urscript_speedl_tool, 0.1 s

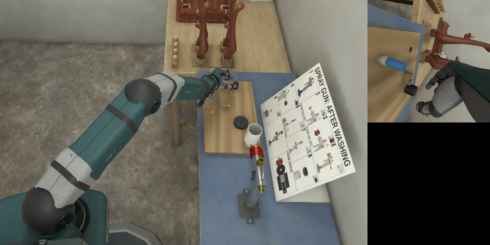R 224 954 840, 84 52 16, -18 -1 98, 21, tips 15 22 124, 15 72 126, 7 44 74. Base. Camera 1831, 2 83 55, 100 -2 0

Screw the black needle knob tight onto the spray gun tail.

speedl(in_tool([0.003, 0.014, 0.010, -0.03, -0.04, -0.05]), a=5)
rq_move(199)
set_thumb([0.000, 0.000, 0.000])
set_index([0.000, 0.000, 0.000])
set_middle([0.000, 0.000, 0.000])
set_base([0.000, 0.000, 0.00])
